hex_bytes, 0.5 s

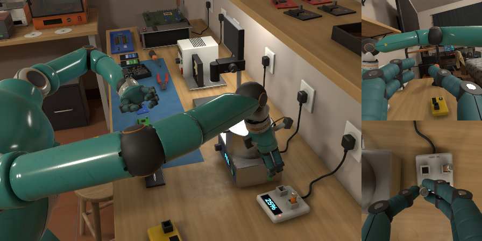R 194 626 744, 27 96 9, 30 1 -95, 3, tips 0 -11 145, 12 8 146, -12 10 146. L -137 475 851, 32 -23 -92, -90 22 -37, 21, tips 0 19 145, 12 -18 146, -12 -19 147. Camera 747, -4 53 85, 100 7 0

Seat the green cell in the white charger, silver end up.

83A8248887797F27DCFFF800800800800800800800800800800800800800800800D4D800800800800800800800800800
